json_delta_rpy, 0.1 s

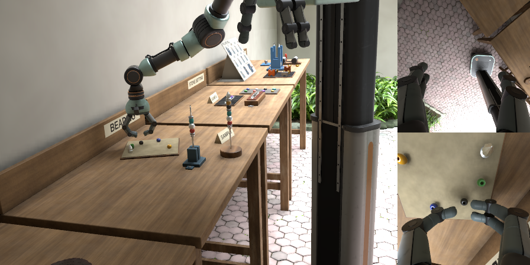R 355 -577 41, 0 0 -100, 95 -32 0, 22, tips 0 -20 130, 12 19 131, -12 19 130. L 411 361 448, 0 0 -100, 0 -100 0, 126, tips 0 75 145, 12 -74 147, -12 -74 147. Base. Camera 819 946 501, -41 -87 -28, -90 44 -7

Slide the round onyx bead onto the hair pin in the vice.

{"right": {"position": {"x": 0.0, "y": 0.4, "z": -6.0}}}
